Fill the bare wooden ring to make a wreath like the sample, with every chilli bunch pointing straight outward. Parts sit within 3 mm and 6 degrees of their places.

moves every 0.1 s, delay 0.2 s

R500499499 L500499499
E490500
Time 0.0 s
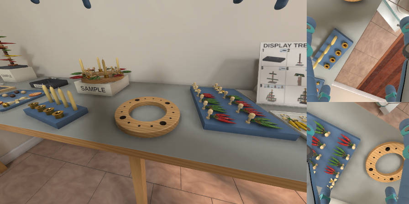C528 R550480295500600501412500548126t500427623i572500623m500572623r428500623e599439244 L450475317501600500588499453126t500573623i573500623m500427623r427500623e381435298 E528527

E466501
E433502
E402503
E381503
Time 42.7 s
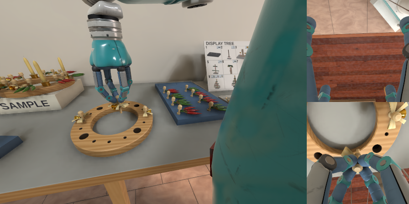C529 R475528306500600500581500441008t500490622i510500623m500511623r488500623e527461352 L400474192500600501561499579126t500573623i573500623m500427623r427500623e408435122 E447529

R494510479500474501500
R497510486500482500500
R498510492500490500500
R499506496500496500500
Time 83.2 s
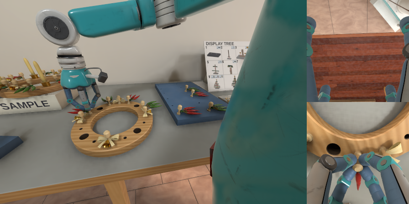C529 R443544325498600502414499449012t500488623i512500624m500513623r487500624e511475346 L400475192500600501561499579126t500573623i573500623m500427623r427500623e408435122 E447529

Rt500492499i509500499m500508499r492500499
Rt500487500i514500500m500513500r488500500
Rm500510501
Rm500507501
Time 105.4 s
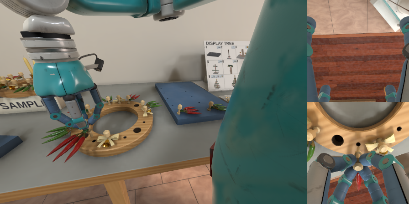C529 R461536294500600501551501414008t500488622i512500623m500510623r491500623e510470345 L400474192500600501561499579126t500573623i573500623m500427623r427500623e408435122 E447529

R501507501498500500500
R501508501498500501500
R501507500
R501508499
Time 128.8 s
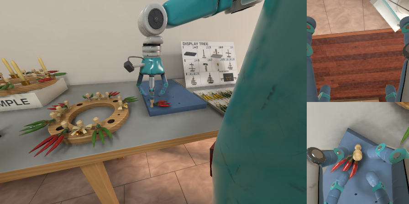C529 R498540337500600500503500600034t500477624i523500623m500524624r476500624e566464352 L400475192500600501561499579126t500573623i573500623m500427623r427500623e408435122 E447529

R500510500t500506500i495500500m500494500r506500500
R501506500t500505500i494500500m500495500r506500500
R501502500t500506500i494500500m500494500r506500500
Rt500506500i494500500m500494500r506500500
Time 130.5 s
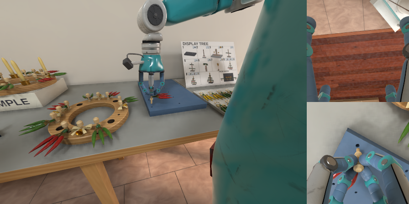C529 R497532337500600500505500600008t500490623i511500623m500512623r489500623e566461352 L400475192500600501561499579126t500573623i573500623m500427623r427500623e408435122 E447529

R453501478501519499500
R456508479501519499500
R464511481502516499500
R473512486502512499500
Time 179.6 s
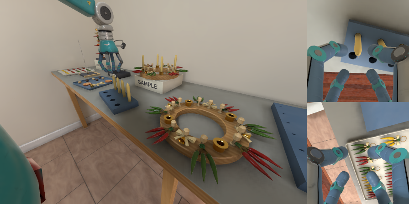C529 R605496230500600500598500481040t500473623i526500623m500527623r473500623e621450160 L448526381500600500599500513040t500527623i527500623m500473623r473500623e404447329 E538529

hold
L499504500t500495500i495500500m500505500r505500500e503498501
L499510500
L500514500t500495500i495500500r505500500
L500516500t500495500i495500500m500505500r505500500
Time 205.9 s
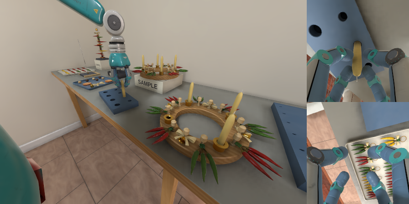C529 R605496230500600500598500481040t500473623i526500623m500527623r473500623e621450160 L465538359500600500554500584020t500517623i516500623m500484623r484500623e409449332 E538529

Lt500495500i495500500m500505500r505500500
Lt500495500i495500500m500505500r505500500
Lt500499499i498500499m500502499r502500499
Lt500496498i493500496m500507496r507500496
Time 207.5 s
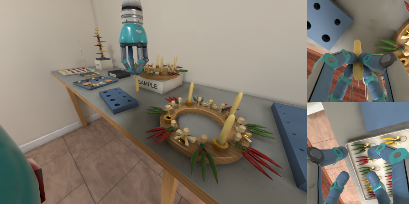C529 R605496230500600500598500481040t500473623i526500623m500527623r473500623e622450160 L492518332500600500592500540007t500511623i511500623m500490623r490500623e425438334 E538529

L536504462499524500500e544499504
L530508469500520499500e541502501
L523510476500515499500
L514511485500509500500
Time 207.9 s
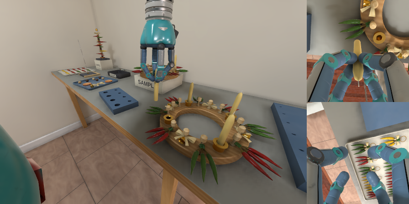C529 R605497230500600500598500481040t500473623i526500623m500527623r473500623e621450160 L507521316500600500600500505007t500511623i511500623m500490623r490500623e444438335 E538529

L507510492500505500500
L502506497
hold
hold
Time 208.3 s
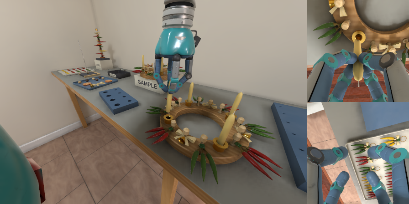C529 R605496230500600500598500481040t500473623i526500623m500527623r473500623e621450160 L511525312500600500600500496007t500511623i511500623m500490623r490500623e451440335 E538529

hold
hold
hold
L499498500
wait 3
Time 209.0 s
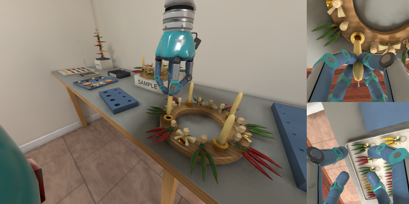C529 R605496230500600500598500481040t500473623i526500623m500527623r473500623e621450160 L511525312500600500600500496007t500511623i511500623m500490623r490500623e451440336 E538529

L500503500500500499500
L501507500
L500508500m500511494
L500508500
L500510499
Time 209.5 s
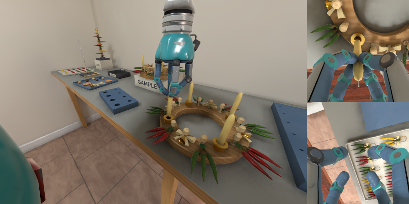C529 R605496230500600500598500481040t500473623i526500623m500527623r473500623e621450160 L511528312501600500600499496007t500511623i511500623m500490623r490500623e451441336 E538529

L500512499
L499511500
L499507500
hold
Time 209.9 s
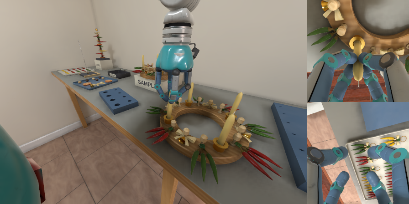C529 R605496230500600500598500481040t500473623i526500623m500527623r473500623e621450160 L512533312501600500600499496007t500511623i511500623m500490623r490500623e453444337 E538529

L500500499
hold
hold
Lt500494497i490500495m500509496r510500495
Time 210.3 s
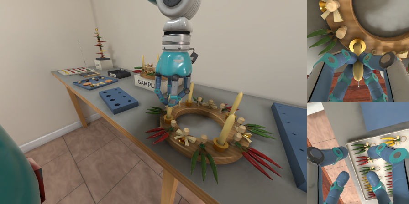C529 R605496230500600500598500481040t500473623i526500623m500527623r473500623e621450160 L511534312501600500600499496007t500511623i511500623m500490623r490500623e453445337 E538529

Lt500498499i497500499m500503499r503500499
Lt500501500i501500500m500499500r499500500
L499496500t500502500i502500500m500498500r498500500
L499488500t500503499i503500499m500497499r497500499
L500479499t500504500i504500500m500496500r496500500
L499467499t500512500i512500500m500488500r488500500
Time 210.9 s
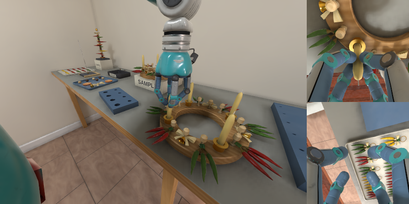C529 R605496230500600500598500481040t500473623i526500623m500527623r473500623e621450160 L511532312501600500600499496012t500513623i513500623m500487623r487500623e452444337 E538529

L498456499500497500500t500504500i505500500m500495500r495500500e487476492
L494456500500483500500t500509500i510500500m500489500r489500500e483474491
L489462501500469500500t500515500i516500500m500484500r484500500e480478491
L486471502500462500500t500523500i523500500m500477500r477500500
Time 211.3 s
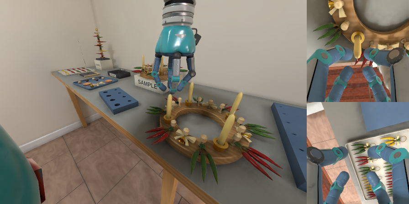C529 R606497230500600500598500481040t500473623i526500623m500527623r473500623e621450160 L510516312501600500600499507029t500521623i521500623m500479623r479500623e447435334 E538529

L485477502500459500500t500526500i527500500m500473500r473500500
L485481502500458500500t500526500i528500500m500472500r472500500
L485483502500458500500t500526500i529500500m500472500r471500500
L485484503500458500500t500522499i523500499m500477499r477500499e483488491
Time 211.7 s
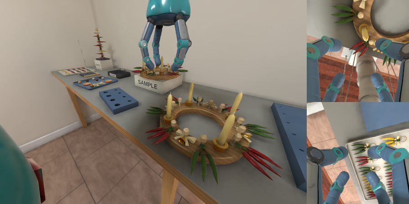C529 R605497230500600500598500481040t500473623i526500623m500527623r473500623e621450160 L505507313501600500583499556079t500547623i545500624m500455623r455500624e438429331 E538529

L485485503500458500500t500513499m500486499
L485485502500458501500t500505500
L485486502500458501500
L486486502500460500500
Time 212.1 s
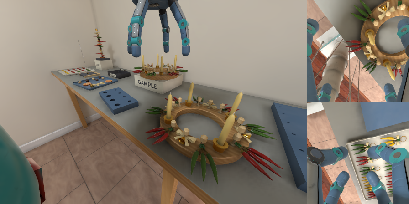C529 R605497230500600500598500481040t500473623i526500623m500527623r473500623e621450160 L499500315501600500534499594126t500572623i571500623m500428623r429500623e430425327 E538529

L487487502500463500500e485493491
L489488501500468500500
L491490501500475501500
L494493501500482501500
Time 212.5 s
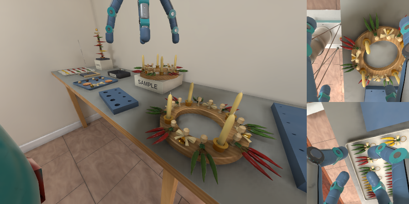C529 R605496230500600500598500481040t500473623i526500623m500527623r473500623e622450160 L493494316501600500471500596126t500573623i572500623m500427623r428500623e423422324 E538529

L496495501500488500500
L498497500500494500500
hold
hold
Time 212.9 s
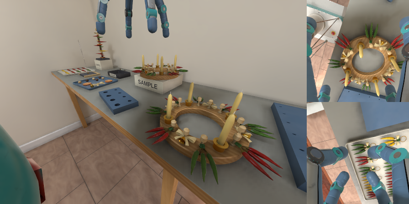C529 R605496230500600500598500481040t500473623i526500623m500527623r473500623e621450160 L491492316500600500453500588126t500573623i572500623m500427623r428500623e421422323 E538529

hold
hold
hold
hold
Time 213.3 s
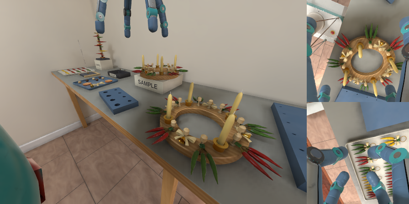C529 R605496230500600500598500481040t500473623i526500623m500527623r473500623e621450160 L491492316500600500453500588126t500573623i572500623m500427623r428500623e421421323 E538529

hold
hold
hold
hold
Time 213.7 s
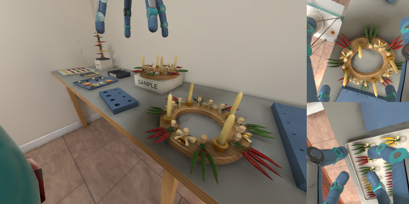C529 R605496230500600500598500481040t500473623i526500623m500527623r473500623e621450160 L491492316500600500453500588126t500573623i572500623m500427623r428500623e421421323 E538529

done
